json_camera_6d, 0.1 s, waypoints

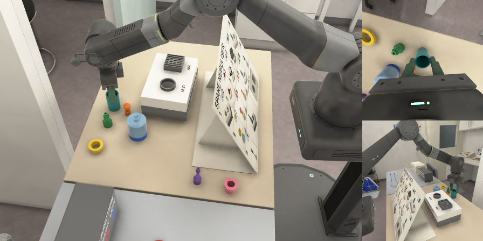R -222 -87 1212, -2 65 76, -19 -75 63, 41. Base. Camera 1737, 1 -65 -76
{"arm": {"position": [-0.222, -0.087, 1.212], "rotation": [-0.982, 0.135, -0.134, -0.189, -0.752, 0.632], "gripper": 0.041}, "base": [0.000, 0.000, 0.000]}

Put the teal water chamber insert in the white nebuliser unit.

{"arm": {"position": [-0.221, -0.107, 1.189], "rotation": [-0.984, 0.129, -0.125, -0.179, -0.749, 0.638], "gripper": 0.038}, "base": [0.000, 0.000, 0.000]}
